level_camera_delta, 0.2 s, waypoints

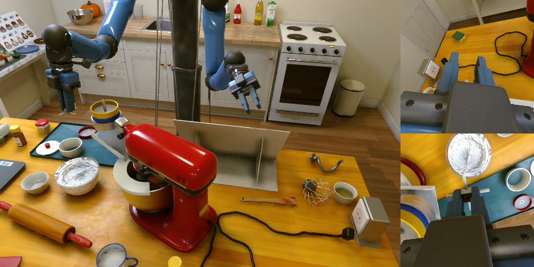R -440 488 798, -7 99 -15, -90 0 44, 15. L 176 476 788, 20 34 -92, -84 54 2, 27. Base. Camera 837, 0 60 80, 100 -1 0

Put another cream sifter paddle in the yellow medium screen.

R545456479502505497485 L500500500500500500500 B500500500
